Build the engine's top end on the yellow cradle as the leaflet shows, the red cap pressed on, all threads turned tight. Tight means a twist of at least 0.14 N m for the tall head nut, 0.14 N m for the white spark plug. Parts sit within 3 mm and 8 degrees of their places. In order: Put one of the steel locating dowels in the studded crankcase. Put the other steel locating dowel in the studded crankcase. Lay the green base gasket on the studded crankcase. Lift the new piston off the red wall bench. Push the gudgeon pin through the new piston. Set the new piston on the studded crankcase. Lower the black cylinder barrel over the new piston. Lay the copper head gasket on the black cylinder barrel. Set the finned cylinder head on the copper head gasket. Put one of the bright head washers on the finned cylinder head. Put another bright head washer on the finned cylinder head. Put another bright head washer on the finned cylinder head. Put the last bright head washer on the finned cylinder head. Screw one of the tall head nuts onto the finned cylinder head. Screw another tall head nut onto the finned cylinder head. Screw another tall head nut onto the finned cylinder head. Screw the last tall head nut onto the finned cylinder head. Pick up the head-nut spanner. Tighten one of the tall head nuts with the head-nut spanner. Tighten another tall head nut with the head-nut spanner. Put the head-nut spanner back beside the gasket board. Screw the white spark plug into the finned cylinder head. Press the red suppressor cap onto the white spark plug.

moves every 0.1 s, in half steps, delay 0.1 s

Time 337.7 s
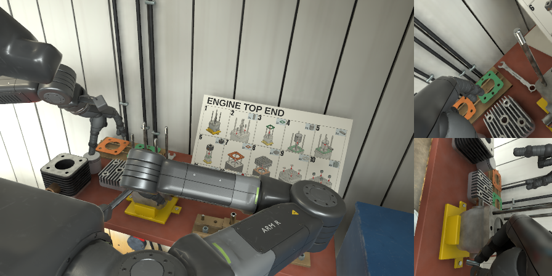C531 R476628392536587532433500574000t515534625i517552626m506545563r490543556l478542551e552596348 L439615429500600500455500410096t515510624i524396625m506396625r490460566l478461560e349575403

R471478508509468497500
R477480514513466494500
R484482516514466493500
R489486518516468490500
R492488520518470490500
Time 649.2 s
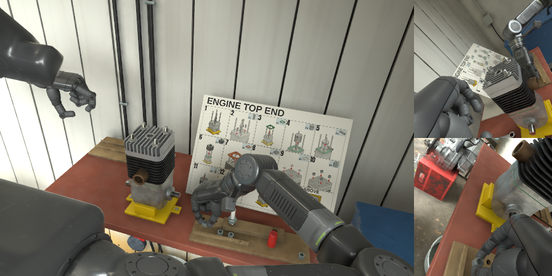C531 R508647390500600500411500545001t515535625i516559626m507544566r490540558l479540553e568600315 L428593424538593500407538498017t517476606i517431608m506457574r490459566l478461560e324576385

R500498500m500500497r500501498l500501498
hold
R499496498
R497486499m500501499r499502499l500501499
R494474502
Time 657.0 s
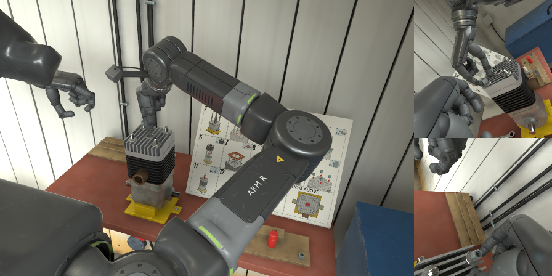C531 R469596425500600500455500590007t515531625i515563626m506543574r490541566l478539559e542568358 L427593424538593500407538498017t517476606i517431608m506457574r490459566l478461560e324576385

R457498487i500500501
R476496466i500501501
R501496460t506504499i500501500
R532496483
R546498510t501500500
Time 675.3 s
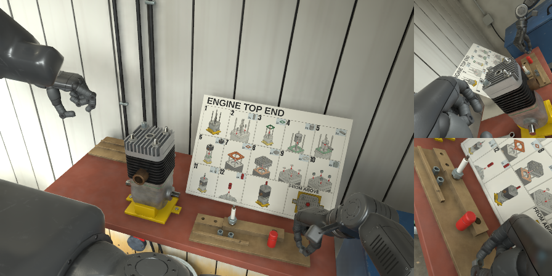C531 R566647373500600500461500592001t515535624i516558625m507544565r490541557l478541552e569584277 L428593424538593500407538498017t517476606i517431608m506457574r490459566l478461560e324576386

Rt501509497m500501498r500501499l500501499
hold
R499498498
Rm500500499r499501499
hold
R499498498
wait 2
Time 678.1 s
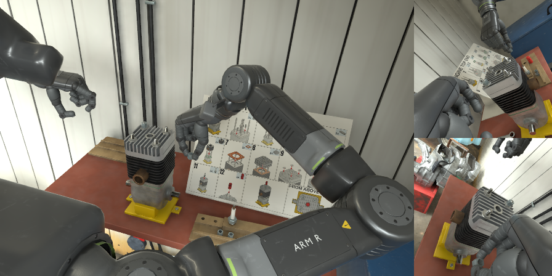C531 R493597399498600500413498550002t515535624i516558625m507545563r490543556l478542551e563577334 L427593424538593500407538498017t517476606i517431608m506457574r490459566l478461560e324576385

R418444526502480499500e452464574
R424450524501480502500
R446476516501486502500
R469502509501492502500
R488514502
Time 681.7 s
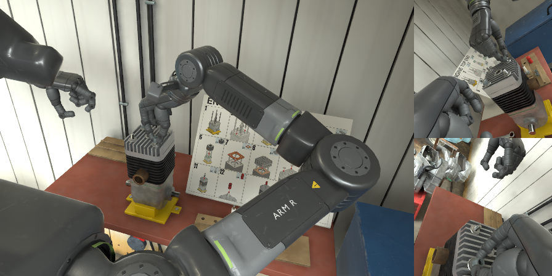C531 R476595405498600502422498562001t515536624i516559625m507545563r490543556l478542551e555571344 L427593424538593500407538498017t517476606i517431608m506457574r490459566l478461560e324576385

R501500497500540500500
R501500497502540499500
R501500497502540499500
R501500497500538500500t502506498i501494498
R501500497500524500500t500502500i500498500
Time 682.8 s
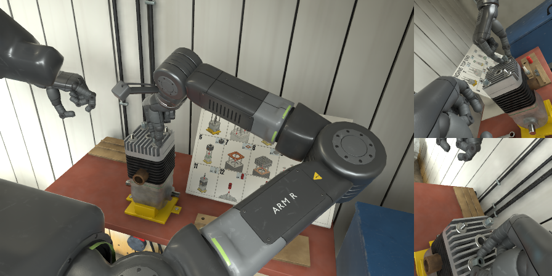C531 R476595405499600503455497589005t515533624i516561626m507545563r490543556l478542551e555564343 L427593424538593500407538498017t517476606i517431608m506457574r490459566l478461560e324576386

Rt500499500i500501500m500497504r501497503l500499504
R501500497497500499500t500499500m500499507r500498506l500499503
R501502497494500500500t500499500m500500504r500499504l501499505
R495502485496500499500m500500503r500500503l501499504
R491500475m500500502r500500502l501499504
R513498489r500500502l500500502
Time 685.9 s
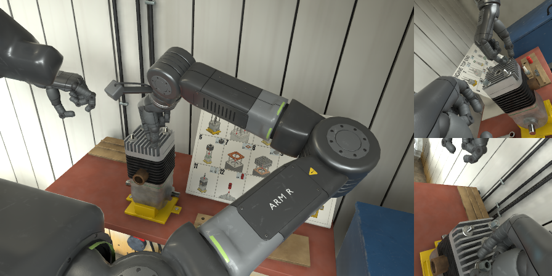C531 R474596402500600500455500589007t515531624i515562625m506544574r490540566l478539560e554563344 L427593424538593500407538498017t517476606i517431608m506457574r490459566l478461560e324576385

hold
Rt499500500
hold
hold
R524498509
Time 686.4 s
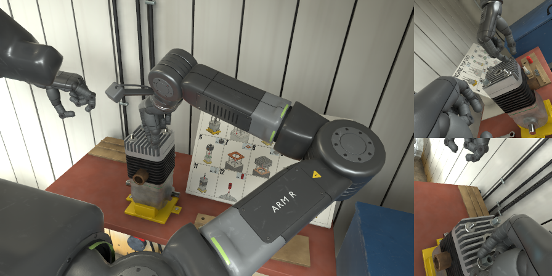C531 R475596401500600500455500589006t515532624i515562625m506544574r490540566l478539560e555564343 L427593424538593500407538498017t517476606i517431608m506457574r490459566l478461560e324576385

R541498520
R531498534e500502500
R505500534
R472498512
R456498483
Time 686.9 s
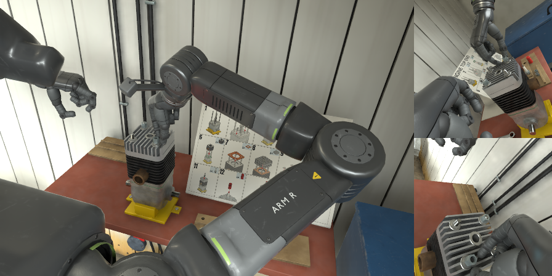C531 R478596408500600500455500589006t515532624i515562625m506544574r490540566l478539560e555564343 L428593424538593500407538498017t517476606i517431608m506457574r490459566l478461560e324576386

R473496465
R501496461t506504500
R533498484
R546500510t501501500
R529500530
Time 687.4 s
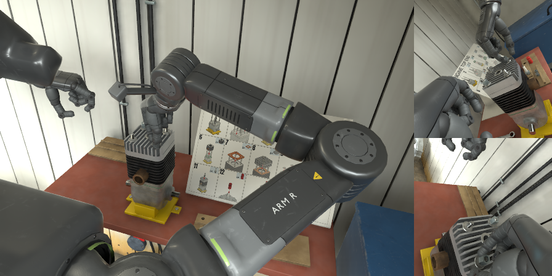C531 R478595403500600501455499589009t516532624i515566626m506544574r490540566l478539560e556565342 L427592423538593501407538498017t517476606i517431608m506457574r490459566l478461560e324576385

R503500533t499500500
R470498512
R457496485e482482517
R475496464
R499498460t506504500
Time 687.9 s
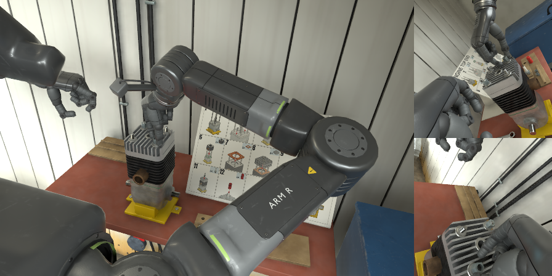C531 R474596404500600500455500589009t513529625i515562625m506544574r490540566l478539560e553563345 L428592424538593500407538498017t517476606i517431608m506457574r490459566l478461560e324576385

R533498484
R546498511t501501500
R530500532
R503500533
R470498510
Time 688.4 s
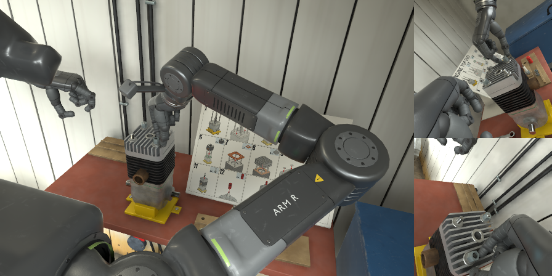C531 R479596406500600500455500589007t516532625i515563626m506544574r490540566l478539560e556565342 L427593424538593500407538498017t517476606i517431608m506457574r490459566l478461560e324576385

R457496485
R473496465
R499498460
R532498483
R546498510e517506477
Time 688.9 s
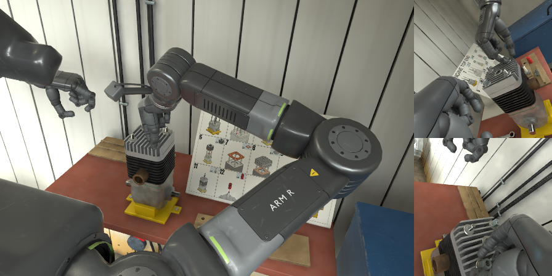C531 R476596402500600500455499589007t515531625i515563626m506544574r490540566l478539560e555564343 L427592424538593501407538498017t517476606i517431608m506457574r490459566l478461560e324576385

R530500532
R505500534
R470498512
R457496485
R473496465
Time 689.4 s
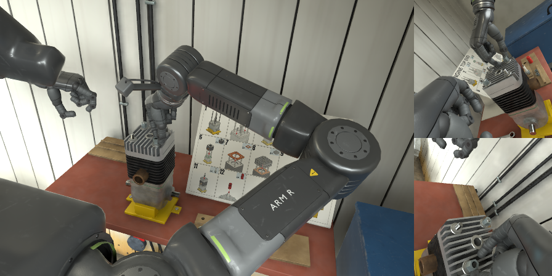C531 R475596407500600500455500589010t510527625i515562625m506544574r490540566l478539560e553563345 L428593424538593500407538498017t517476606i517431608m506457574r490459566l478461560e324576386

R499496460
R532498483
R546498510
R530500532
R504500535
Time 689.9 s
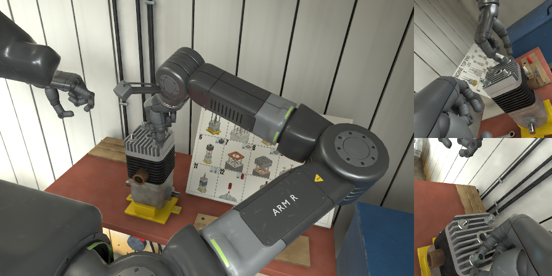C531 R479596405500600500455500589007t515531625i515563626m506544574r490540566l478539560e556565342 L427593424538593500407538498017t517476606i517431608m506457574r490459566l478461560e324576385

R470498512e477484525
R457498485e481480517
R472496463
R501496460
R533496484
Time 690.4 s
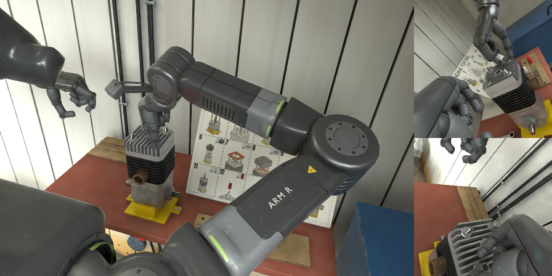C531 R474595402500600500455500589007t515531625i515562625m506544574r490540566l478539560e554563344 L427593424538593500407538498017t517476606i517431608m506457574r490459566l478461560e324576385

R546500511
R530502532
R505502534
R491498522
hold
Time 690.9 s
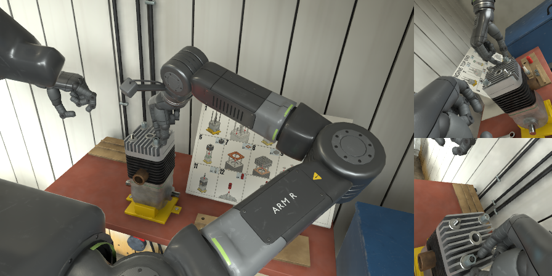C531 R479596409500600500455500589007t515531625i515562625m506544574r490540566l478539560e554565344 L428593424538593500407538498017t517476606i517431608m506457574r490459566l478461560e324576386

hold
hold
R480498486
R462498475
R473498465
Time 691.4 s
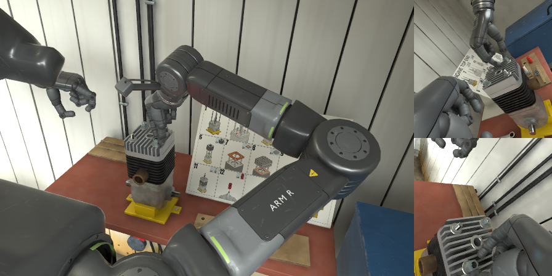C531 R475596406500600500455500589010t511528625i515562625m506544574r490540566l478539560e553564345 L428593424538593500407538498017t517476606i517431608m506457574r490459566l478461560e324576386

R500496462t505504499
R532496483
R546498510t500501500
R530500532
R504500535t499500500e487496517
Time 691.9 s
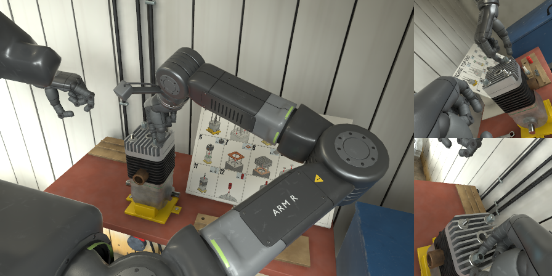C531 R479595404500600500455500589008t515532624i515565626m506544574r490540566l478539560e556565342 L427593424538593501407538498017t517476606i517431608m506457574r490459566l478461560e324576385

R470498512e477484525
R456496483
R473498465
R500496462t506504500
R533498484
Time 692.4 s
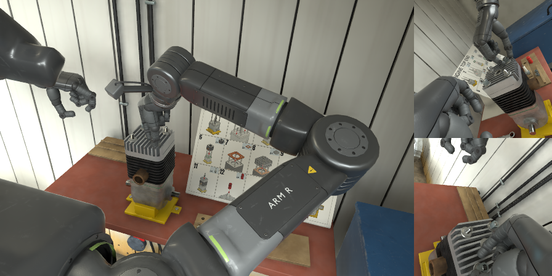C531 R474596404500600500455500589007t514531624i515562625m506544574r490540566l478539560e553563345 L427593424538593500407538498017t517476606i517431608m506457574r490459566l478461560e324577386

R546498510t501500500
R530500532
R503500533t499500500
R470498512
R457498485
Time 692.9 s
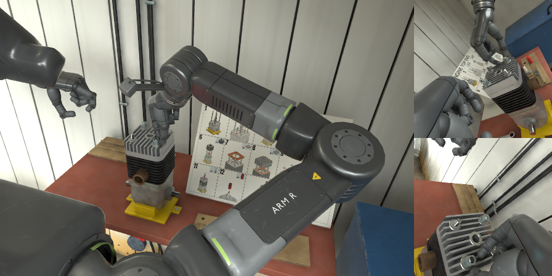C531 R478596408500600500455500589007t515531624i515562625m506544574r490540566l478539560e555565343 L428593424538593500407538498017t517476606i517431608m506457574r490459566l478461560e324577386

R475498464
R501496460t506505499
R532496483e522504471
R544498510t501501500e517506477
R530500532
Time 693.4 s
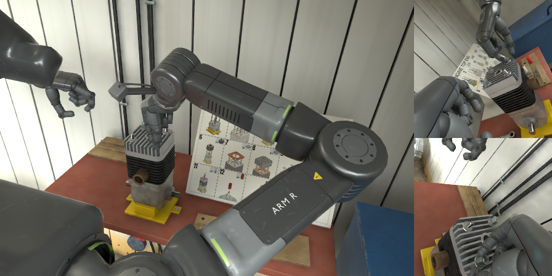C531 R478595403500600501455499589008t516532624i515567626m506544574r490540566l478539560e556564342 L427592424538593501407538498017t517476606i517431608m506457574r490459566l478461560e324576385

R504502535t499499500
R470500512
R457498485
R473496465
R499496460t507504500
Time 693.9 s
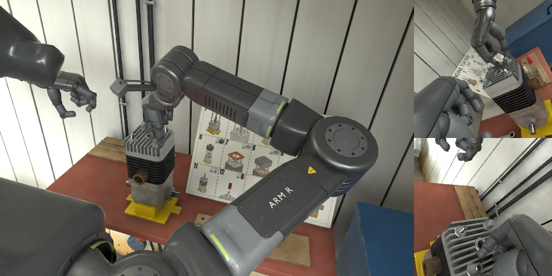C531 R474596406500600500455500589011t510527624i515562625m506544574r490540566l478539560e553564345 L428593424538593500407538498017t517476606i517431608m506457574r490459566l478461560e324576385

R532496483
R546498510t501501500
R529500530
R505500534i500494499
R470498512e479486524
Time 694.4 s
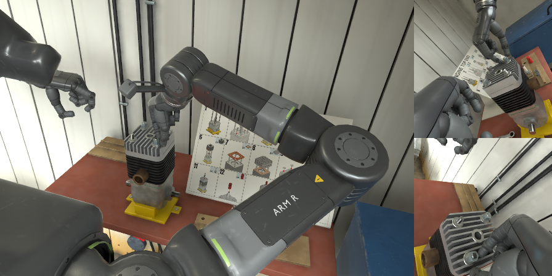C531 R479596406500600500455500589007t515532624i515563626m506544574r490540566l478539560e556565342 L427593424538593500407538498017t517476606i517431608m506457574r490459566l478461560e324576385

R455498486i500499500
R473496465t501501500i500501500
R501496461t505505500i500501500
R532498483
R546500510
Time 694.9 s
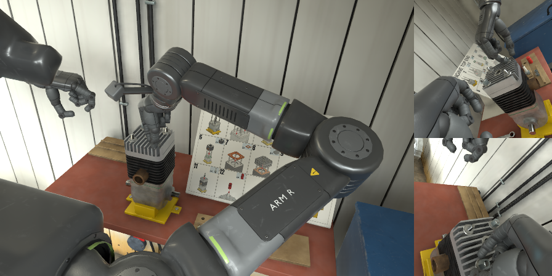C531 R475595402500600501455500589007t515531625i515563626m506544574r490540566l478539560e554563344 L427592424538593501407538498017t517476606i517431608m506457574r490459566l478461560e324576385

R529500530
R503500533i500494499
R468498511t499500500
R457498487i500499500
R480496479
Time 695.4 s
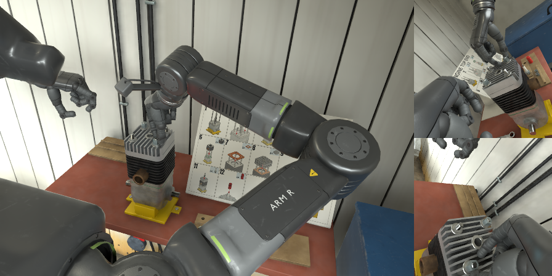C531 R476596407500600500455500589010t512528625i516562626m506544574r490540566l478539560e554564345 L428593424538593500407538498017t517476606i517431608m506457574r490459566l478461560e324576386

R509496484t506505499
R519498493
Rt501501499
R504498499
Rt499499500
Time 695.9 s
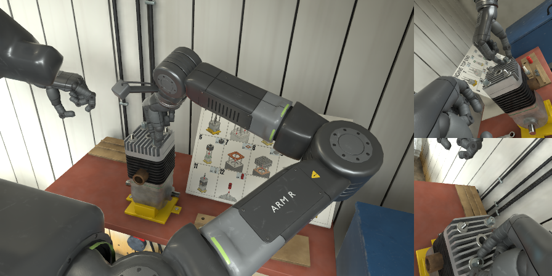C531 R476596405500600500455500589006t516532624i516562626m506544574r490540566l478539560e554564344 L427593424538593500407538498017t517476606i517431608m506457574r490459566l478461560e324576385

hold
R501490496
R501480497t500499500i500501500
R505468496500498500500e499486496
R511466494498492501500e503486490
R525480487499482503500
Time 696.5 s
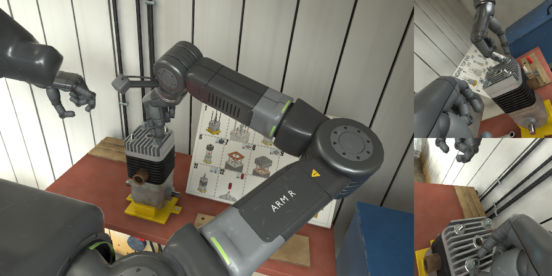C531 R477592405500600500455500589007t515531624i516563626m506544574r490540566l478539560e554563343 L427593424538593500407538498017t517476606i517431608m506457574r490459566l478461560e324576385

R538502482498472505500
R548522481498466505500
R550536480495462504500
R550552479495462504500
R550564479495462504500
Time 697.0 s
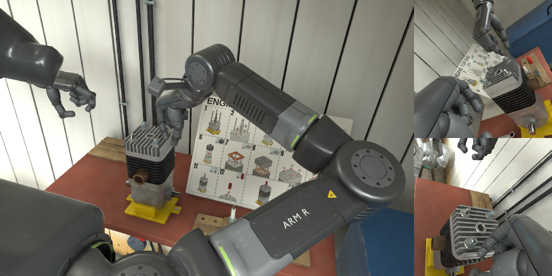C531 R486594401497600497434500575008t515530624i516563626m506544574r490540566l478539560e560570336 L428593424538593500407538498017t517476606i517431608m506457574r490459566l478461560e324576385

R550574479494462502500
R550580479494462502500e517546471
R548582481494462502500e512540475
R548580481494462502500
R548582479494462502500
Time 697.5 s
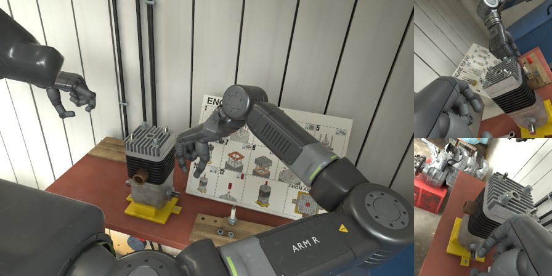C531 R500616395496599490411501545008t515530624i516563626m506544574r490540566l478539560e566585328 L428592424538593500407538498017t517476606i517431608m506457574r490459566l478461560e324576385

R548584479494462502500
R550584480496462501500
R548580481496464501500
R542572481496466501500e497524503
R535562484496470501500e496520506
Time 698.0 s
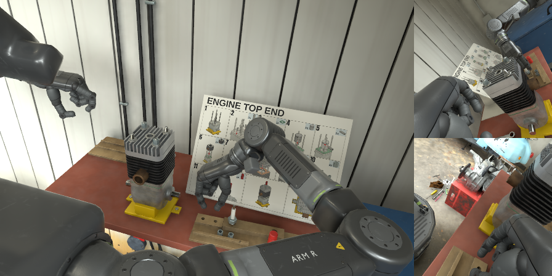C531 R512636391498599485401501517008t515530624i516563626m506544574r490540566l478539560e566593326 L428593424538593500407538498017t517476606i517431608m506457574r490459566l478461560e324576385

R524542490496480501500e496514506
R514524493498488501500
R507510495
hold
hold
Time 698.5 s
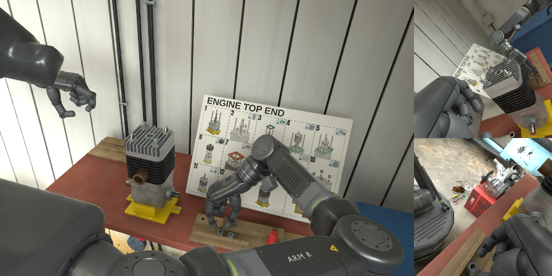C531 R518647388499598482400499500008t515530624i516563626m506544574r490540566l478539560e565597327 L428592424538593500407538498017t517476606i517431608m506457574r490459566l478461560e324576385

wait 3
R497496499
hold
R498498501
hold
R499498498
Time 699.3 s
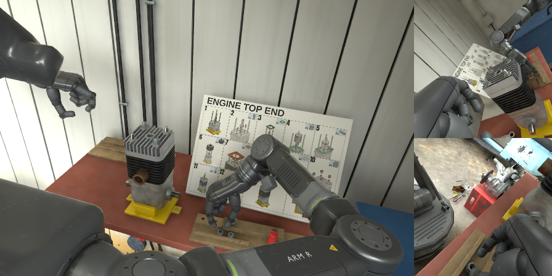C531 R518646389500598483400500500008t515530624i516563626m506544574r490540566l478539560e565596327 L428593424538593500407538498017t517476606i517431608m506457574r490459566l478461560e324576385

R499500498
R499506498500502500500
R499514498500506500500
R499520498
R499522498500504500500
R499518498
